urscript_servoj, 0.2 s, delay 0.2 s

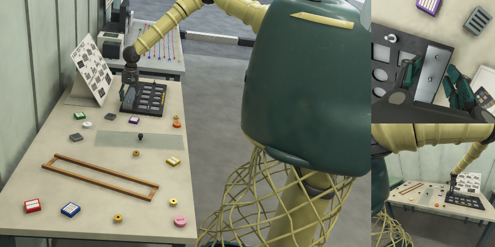R joints 104 45 37 93 -79 -47 118, 749 -381 61, 0 0 -100, 98 19 0, 60. Torso joints 841. Base. Camera 232 1157 835, 12 -87 -48, -97 -20 13
servoj([1.8162, 0.7908, 0.6464, 1.6200, -1.3787, -0.8256, 2.0519])
rq_move(119)
set_torso([0.841])
set_base([0.000, 0.000, 0.0000])

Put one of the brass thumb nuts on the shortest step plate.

servoj([1.8410, 0.7983, 0.6406, 1.6377, -1.3743, -0.8366, 2.0447])
set_base([0.000, 0.000, -0.0004])
